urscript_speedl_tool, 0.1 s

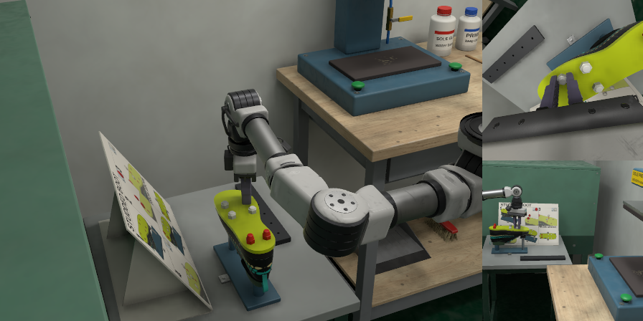R -13 756 1112, 0 100 1, -2 1 -100, 15. Base. Camera 1717, -2 51 86, 100 3 0

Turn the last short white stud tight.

speedl(in_tool([0.000, 0.000, 0.000, 0.00, 0.01, 1.37]), a=5)
rq_move(254)
set_base([0.000, 0.000, 0.00])
